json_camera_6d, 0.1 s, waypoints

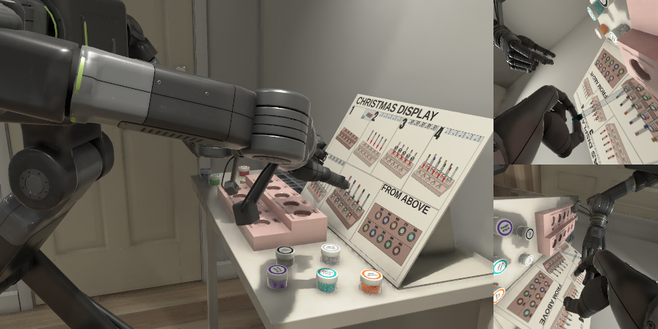R 126 21 640, 77 37 52, -47 -24 85, 27, tips 15 18 124, 15 76 125, 6 43 74, -10 40 66, -22 39 60. L 149 -29 810, 97 -7 22, -23 -20 95, 0, tips 18 -36 106, 19 -56 108, 7 -45 63, -10 -42 56, -22 -41 51. Base. Camera 367, 0 -96 -26
{"right": {"position": [0.126, 0.021, 0.640], "rotation": [-0.437, 0.899, 0.010, -0.465, -0.236, 0.853], "gripper": 0.027, "thumb": [0.015, 0.018, 0.124], "index": [0.015, 0.076, 0.125], "middle": [0.006, 0.043, 0.074], "ring": [-0.010, 0.040, 0.066], "little": [-0.022, 0.039, 0.060]}, "left": {"position": [0.149, -0.029, 0.810], "rotation": [0.025, 0.976, 0.215, -0.229, -0.203, 0.952], "gripper": 0.000, "thumb": [0.018, -0.036, 0.106], "index": [0.019, -0.056, 0.108], "middle": [0.007, -0.045, 0.063], "ring": [-0.010, -0.042, 0.056], "little": [-0.022, -0.041, 0.051]}, "base": [0.000, 0.000, 0.000]}

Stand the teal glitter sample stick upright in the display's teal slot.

{"right": {"position": [0.126, 0.021, 0.640], "rotation": [-0.429, 0.903, 0.005, -0.467, -0.227, 0.854], "gripper": 0.027, "thumb": [0.015, 0.017, 0.124], "index": [0.015, 0.077, 0.125], "middle": [0.007, 0.044, 0.074], "ring": [-0.010, 0.040, 0.066], "little": [-0.021, 0.039, 0.060]}, "left": {"position": [0.151, -0.025, 0.813], "rotation": [0.017, 0.977, 0.213, -0.230, -0.204, 0.952], "gripper": 0.001, "thumb": [0.019, -0.042, 0.103], "index": [0.020, -0.051, 0.105], "middle": [0.007, -0.045, 0.063], "ring": [-0.010, -0.042, 0.056], "little": [-0.022, -0.041, 0.051]}, "base": [0.000, 0.000, 0.000]}
